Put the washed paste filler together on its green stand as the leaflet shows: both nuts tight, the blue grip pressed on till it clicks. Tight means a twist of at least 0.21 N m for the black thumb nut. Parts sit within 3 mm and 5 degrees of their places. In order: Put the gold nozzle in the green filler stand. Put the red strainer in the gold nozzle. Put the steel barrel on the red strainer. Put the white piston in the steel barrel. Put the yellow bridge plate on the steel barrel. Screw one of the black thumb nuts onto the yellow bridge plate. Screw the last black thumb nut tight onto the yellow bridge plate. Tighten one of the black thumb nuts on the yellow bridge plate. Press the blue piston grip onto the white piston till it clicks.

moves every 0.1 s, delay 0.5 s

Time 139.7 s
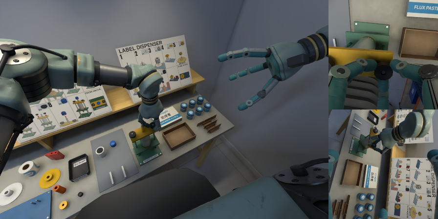C547 R550559331421560512484460590142t500418647i571541647m429541647e626507261 L487621337500600500551500586024t500520646i517489645m482491646e430535304

L499498498500531500500t500498499i497502499m503502499
L499498498500502500500t500501500i501500500m499500500
L499498498500471500500t500502500i501499500m498499500
L499498498500450500500
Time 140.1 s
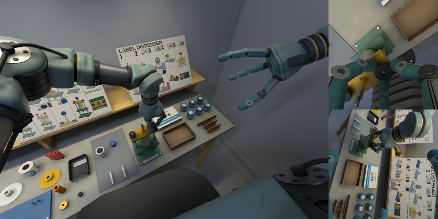C547 R550559331421560512484460590142t500418647i571541647m429541647e626507261 L487621337500600500597500525024t500520646i516489645m482491646e431534304

L499498498500438500500
L499499499500433500500
L499499499500432500500
L500499498501436500500e503501501
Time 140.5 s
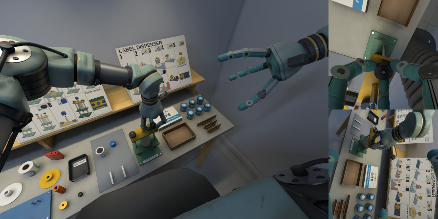C547 R550559331421560512484460590142t500418647i571541647m429541647e626507261 L487621337500600500598500481026t500521646i517489646m481491646e431534304

L500498498501455500500
hold
hold
hold
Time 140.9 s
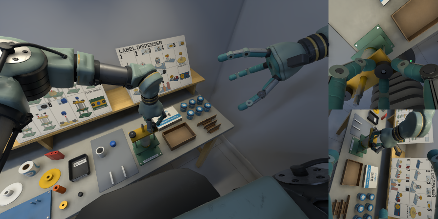C547 R550559331421560512484460590142t500418647i571541647m429541647e626507262 L487621338500600500590500545029t500523646i518488646m480490646e431535304

hold
L499499499500489500500t500497501i502500501m503500501
L499499499500484500500t500496501m504501501
L499499498500503500500t500496500
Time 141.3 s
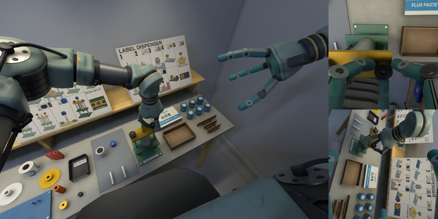C547 R550559331421560512484460590142t500418647i571541647m429541647e626507262 L487621338500600500550500587029t500523646i518488646m480490646e431534304

L499499498500533500500t500498498i497502499m503502498
L499499498500556500500t500495497i492505497m507505496
L499499498500565500500t500491495i488507494m512506493
L499499498500567500500t500490496m513506494
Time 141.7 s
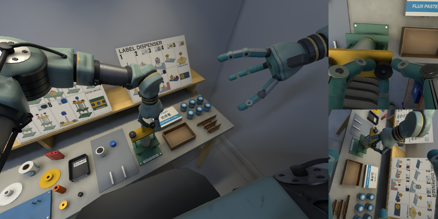C547 R550559331421560512484460590142t500418647i571541647m429541647e626507262 L487621338500600500547500589029t500523646i519488646m480490646e431534304

L499498498500567500500i489507494m513506493
L499498498500563500500t500490496
L499498498500555500500t500492497i492505497m509505496
L499498498500531500500t500497499i497501499m503502499
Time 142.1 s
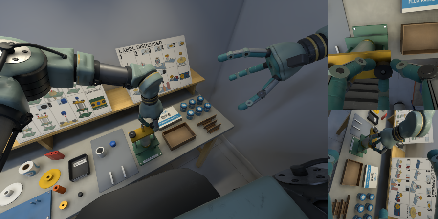C547 R550559331421560512484460590142t500418647i571541647m429541647e625507262 L487621338500600500566500575027t500521646i518489646m481490647e431534304

L499498498500503500500t500501500i500499500m499500500
L499498498500471500500t500502500i501499500m498499500
L499498499500450500500
L499499499500438500500
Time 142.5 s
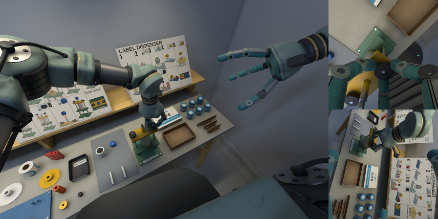C547 R550559331421560512484460590142t500418647i571541647m429541647e626507261 L487621337500600500600500506025t500521646i518490646m482491646e431534304

L499499499500434500500
L500499498501433500500
L500499498501434500500t500496500i498502500m503501500
L500499498500444500500i497502500
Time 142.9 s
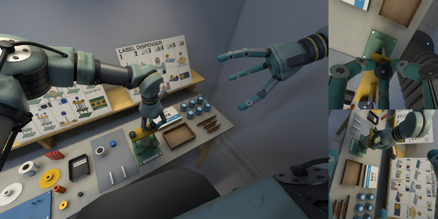C547 R550559331421560512484460590142t500418647i571541647m429541647e625507261 L487621337500600500600500490028t500522646i519489646m481490646e431534304

L499499498500461500500t500496500m504501500
L499499498500497500500t500497498i496502498m504502498
L499499498500532500500t500494496i490504495m508506495
L499499498500556500500t500490495i487506493m512508493
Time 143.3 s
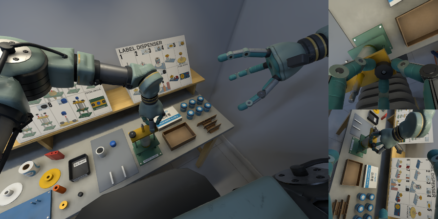C547 R550559332421560512484460590142t500418647i571541647m429541647e626507262 L487621338500600500579500562029t500523646i519489646m480490646e431534304

L499498499500565500500
L499498499500567500500m512505495
L499498498500567500500i490507495
L499498498500563499500
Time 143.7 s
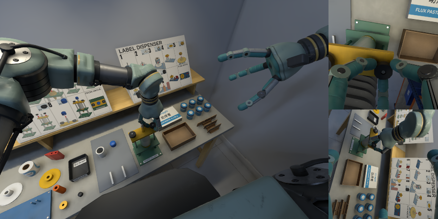C547 R550559331421560512484460590142t500418647i571541647m429541647e626507262 L487621338500600500540500591026t500521647i519490647m482489647e430535304

L499498498500555499500t500493497i492505496m509504496
L499498498500531499500t500498499i497501499m503502499
L499498498500502500500t500501500i500499500m499500500
L499498498500471500500t500501500i501499500m498499500
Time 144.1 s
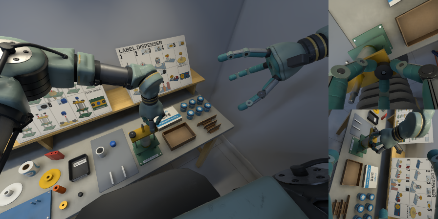C547 R550559331421560512484460590142t500418647i571541647m429541647e626507261 L487621337500600500590500544024t500520646i516490645m482491645e431534304

L500498498500450500500
L500498498501438500500
L499499498500434500500
L499499499500433500500
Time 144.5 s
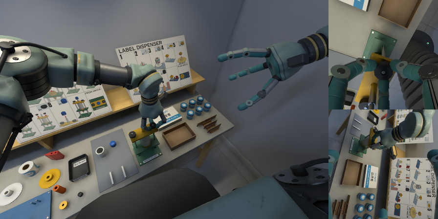C547 R550559331421560512484460590142t500418647i571541647m429541647e626507261 L487621338500600500598500480025t500521646i517490646m482491646e431534304

L499499499500435500500t500501501i501499501m503500501
L499499499500444500500
L499499498500461500500m504501501
L499499498500496500500t500497499i497502499m503502499
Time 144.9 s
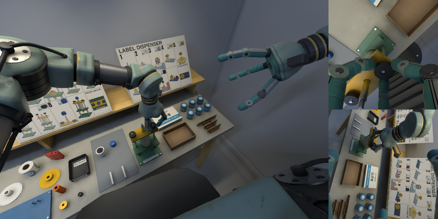C547 R550559331421560512484460590142t500418647i571541647m429541647e626507262 L487621338500600500597500526029t500522646i519489646m480490646e431534304

L500499499500532500500t500493497i492505496m507505496
L500499499500556500500m506504496
L499498499501565500500t500495498i495503498
L499498499501567500500i495504498m507503497
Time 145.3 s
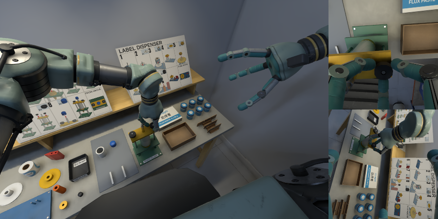C547 R550559332421560512484460590142t500418647i571541647m429541647e626507262 L487621338500600500552500586029t500523647i520488646m481489647e430535304

L499498498501567500500t500495498i494506497m509504496
L500498498500564500500t500493497i492506496m510504495
L500498498500555500500t500494498i494505497m508503496
L500498498500531500500t500498499i498501499m502501499
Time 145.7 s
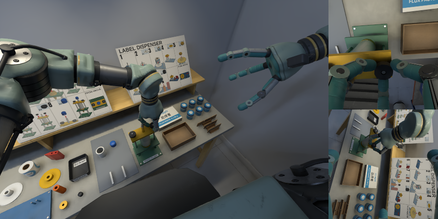C547 R550559332421560512484460590142t500418647i571541647m429541647e626507262 L487621338500600499566500575025t500521646i517489645m482490646e430535304

L499498498500502500500t500501500i500499500m499500500
L499498498500471500500t500502500i501499500m498499500
L499498498500450500500
L499498498500438500500
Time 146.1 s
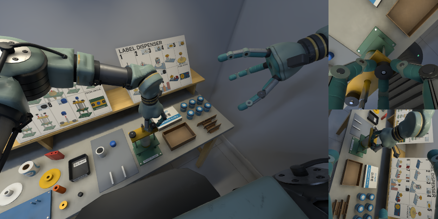C547 R550559331421560512484460590142t500418647i571541647m429541647e626507262 L487621337500600500600500506025t500521646i517489646m483490646e431534304

L499499499500434500500
L499499499500433500500t500499500
L499499499500436500500e503501501
L500499498500455500500
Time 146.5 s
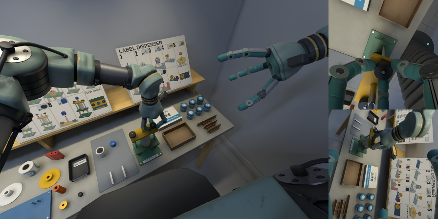C547 R550559331421560512484460590142t500418647i571541647m429541647e626507261 L487621337500600500600500491028t500523646i518488646m481489646e431534304

L500498498500476500500
hold
hold
hold
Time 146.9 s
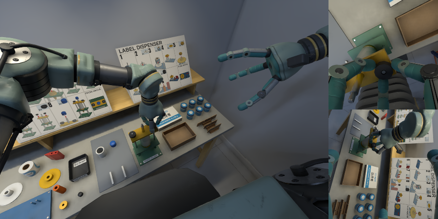C547 R550559331421560512484460590142t500418647i571541647m429541647e626507262 L487621338500600500579500561029t500523646i518488646m480489646e430535304

L499499498501490500500t500497501i499502501m502501501
L499499498501484500500t500496501i498503501m503502501
L499499498500504500500t500501500
L499499499500533500500t500497498i497502498m503502498
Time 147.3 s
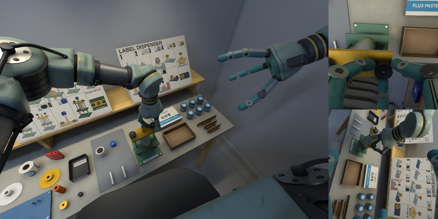C547 R550559332421560512484460590142t500418647i571541647m429541647e626507262 L487621338500600500548500588029t500523646i518488646m480489646e431534304

L499499499500556500500t500493496i492504495m508504495
L499499499500565500500t500488495i488507493m513506493
L499499499500567500500t500490496i490506495m512505495
L499498498500567500500t500490496i489507495m512506494
